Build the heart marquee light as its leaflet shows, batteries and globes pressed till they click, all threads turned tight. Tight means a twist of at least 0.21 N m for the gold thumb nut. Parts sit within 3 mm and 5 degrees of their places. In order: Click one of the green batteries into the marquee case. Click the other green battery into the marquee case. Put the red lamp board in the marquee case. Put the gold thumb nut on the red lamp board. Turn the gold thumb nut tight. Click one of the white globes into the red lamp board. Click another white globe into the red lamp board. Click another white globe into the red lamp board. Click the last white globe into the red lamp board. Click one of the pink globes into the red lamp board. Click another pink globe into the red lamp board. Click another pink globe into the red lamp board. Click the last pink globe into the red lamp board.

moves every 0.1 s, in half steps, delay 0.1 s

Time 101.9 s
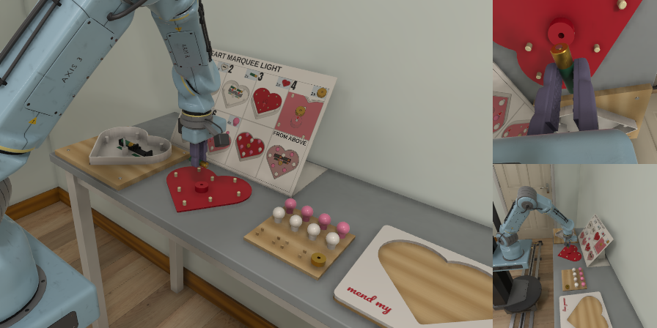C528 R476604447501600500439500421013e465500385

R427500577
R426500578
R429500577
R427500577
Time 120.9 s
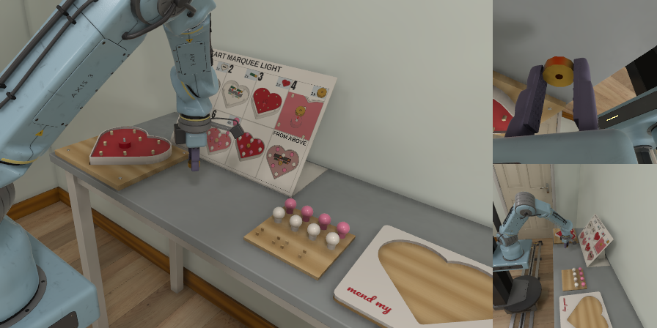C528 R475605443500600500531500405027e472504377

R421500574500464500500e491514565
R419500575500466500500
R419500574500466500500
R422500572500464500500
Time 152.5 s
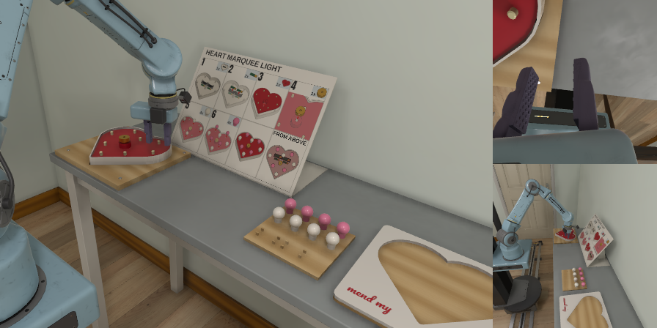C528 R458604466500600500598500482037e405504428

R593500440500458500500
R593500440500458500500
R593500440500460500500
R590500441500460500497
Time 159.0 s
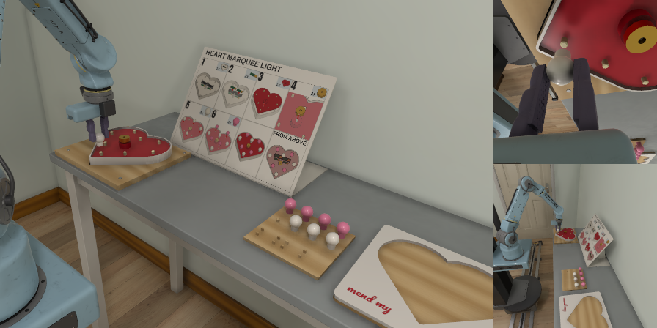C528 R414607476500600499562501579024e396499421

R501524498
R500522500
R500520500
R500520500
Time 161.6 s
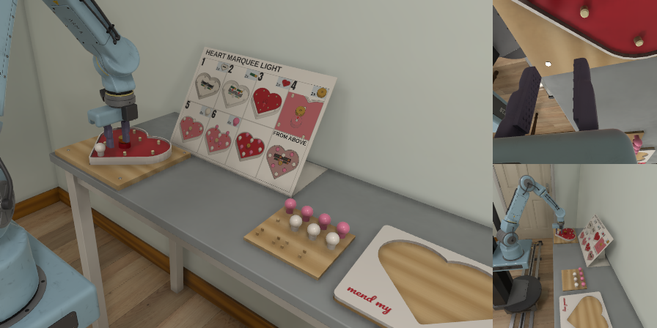C528 R432604467499600500562500579034e404496418

R600500449
R598500448
R598500448
R598500448
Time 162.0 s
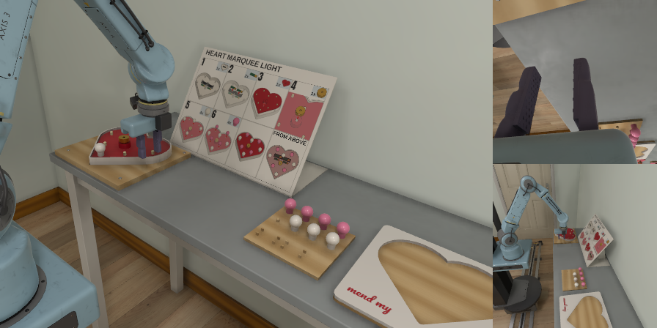C528 R454604456500600501562500579034e416494414

R600500449
R598500448
R598500448
R597500450
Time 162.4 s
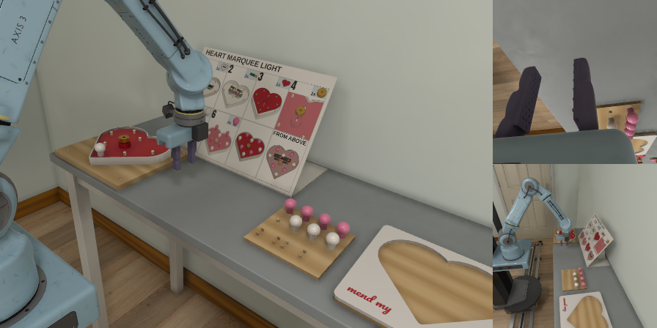C528 R476604445500600501562500579034e429495412

R597500450498500499500
R597502450
R598502448
R598500448
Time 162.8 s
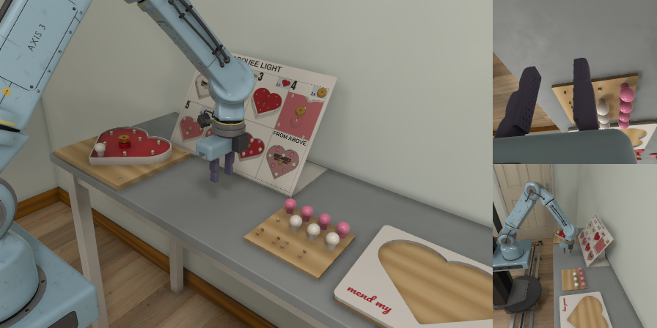C528 R500604433500600500562500579034e445499409

R598500448
R597502450
R596504452
R589508453
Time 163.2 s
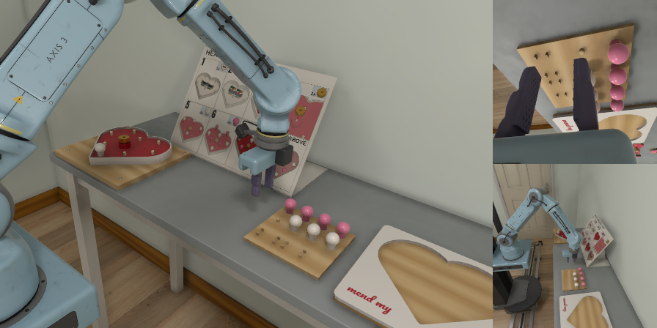C528 R519604423500600500562500579034e456504406

R578516460
R553526474
R525530486500500500500
R507518494
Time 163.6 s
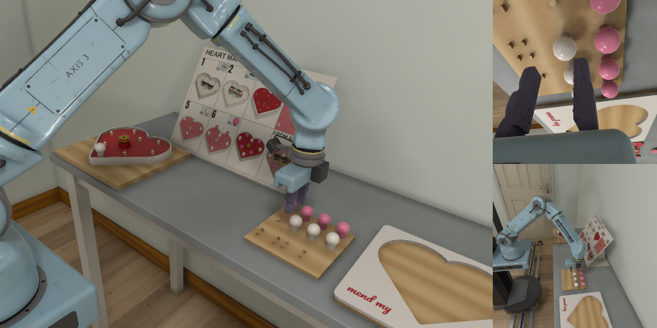C528 R534609416500600500562500579034e468511403

R503504499
hold
hold
R499518502
R499534502
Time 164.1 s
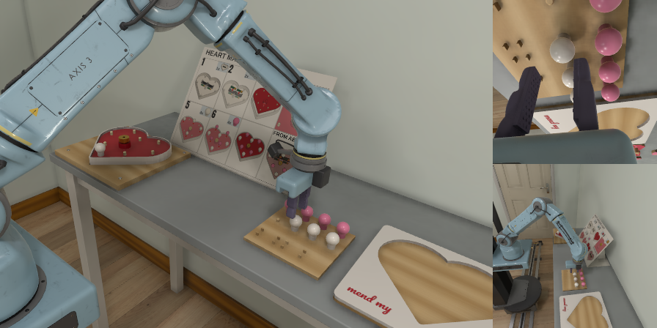C528 R535610416500600500562500579034e470513404

R498536499
R497526497
R498516499
R500508500
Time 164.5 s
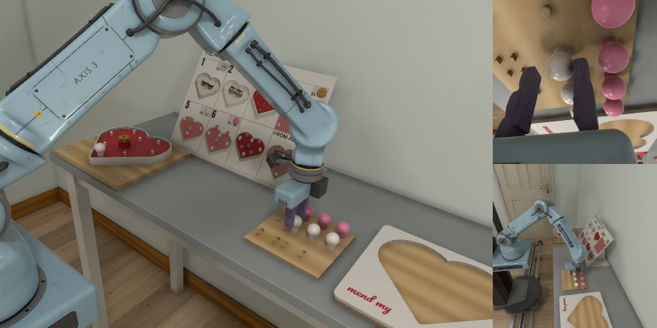C528 R534617415500600500562500579034e472516405

hold
R500498500500500500466
hold
R500500500
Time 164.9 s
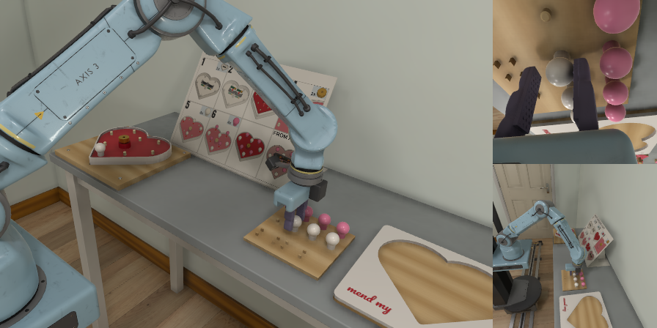C528 R534618416500600500562500579033e472516405

hold
hold
hold
hold
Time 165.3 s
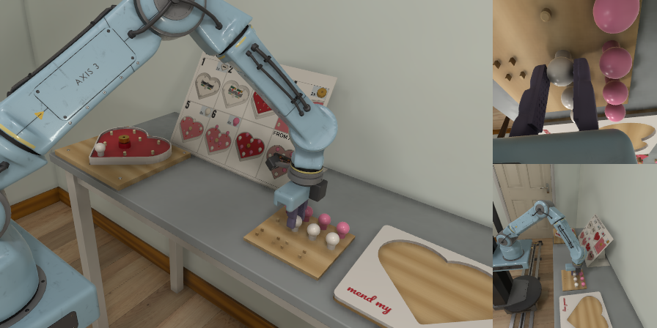C528 R534618415500600500562500579024e472516405

hold
R500476500
R497450503
R479430515
R459426533
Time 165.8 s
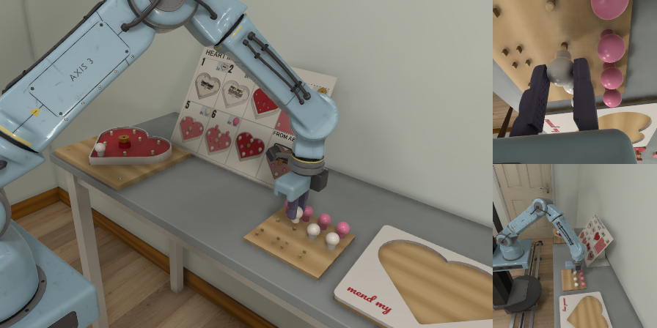C528 R533610416500600500562500579024e470513404

R437446550e442456505
R422474562
R416492566
R412496566
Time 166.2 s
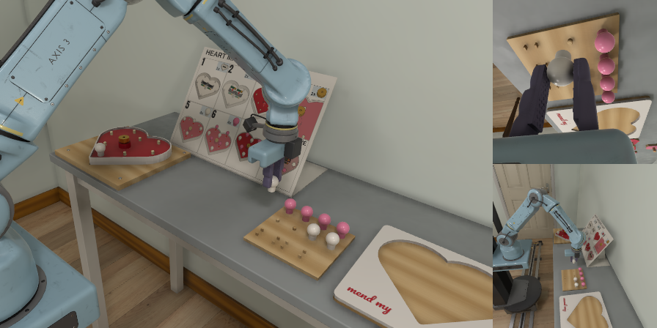C528 R519601427500600500562500579024e457504405

R411498568
R413500569
R413500567
R413500567
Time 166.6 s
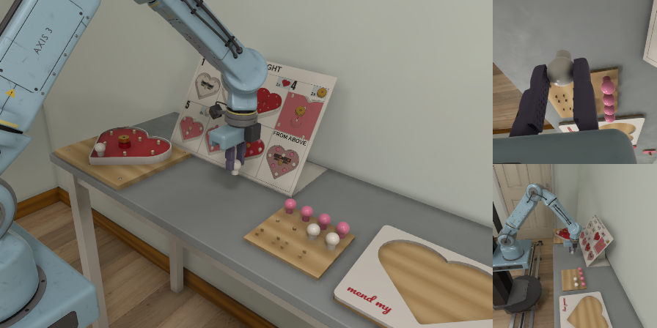C528 R499600442500600500562500579024e444500411

R411500568
R413500567
R413500567
R413500569
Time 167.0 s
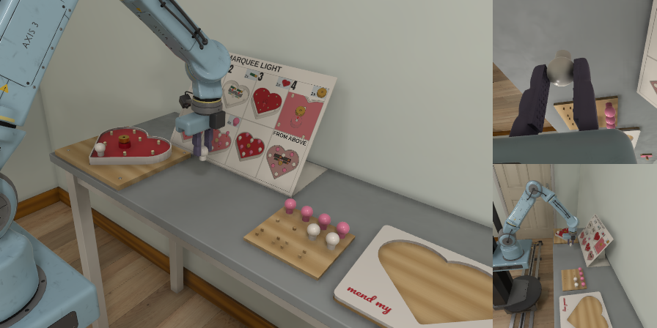C528 R479600457500600500562501579024e432499416

R413500567501500498500
R413500567
R413500569
R413502567
